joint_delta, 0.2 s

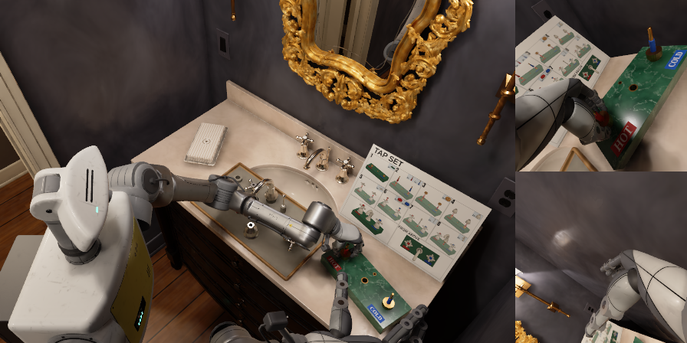R joints 60 33 -2 139 36 -101 122, 583 -146 688, 50 85 -13, 86 -51 -3, 104, tips 9 -10 133, 25 112 135, 7 113 135, -11 113 131. L joints 26 36 -32 97 18 -72 49, 683 301 72, 0 -1 -100, -99 -15 0, 30, tips 15 -29 134, 26 -74 136, 7 -75 136, -11 -44 71. Torso joints 921. Base. Camera 402 -435 1288, -1 67 -74, 100 0 -1

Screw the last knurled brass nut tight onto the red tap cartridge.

R501500499501499499501500 L501528490504555551421485t500494499i499502499m500503499r500500499 B500500500
